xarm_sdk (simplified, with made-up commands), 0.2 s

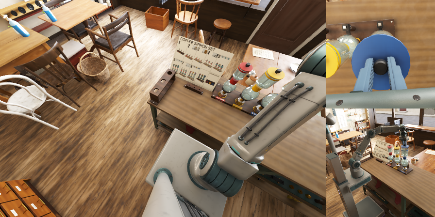R 651 -239 1162, 20 -1 -98, 1 -100 1, 21. Base. Camera -23 183 1521, 39 23 -89, 52 -86 0
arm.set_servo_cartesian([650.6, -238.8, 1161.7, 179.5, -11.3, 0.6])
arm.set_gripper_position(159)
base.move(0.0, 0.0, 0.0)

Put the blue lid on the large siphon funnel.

arm.set_servo_cartesian([651.2, -239.7, 1145.6, 179.5, -11.3, 0.6])
arm.set_gripper_position(6)
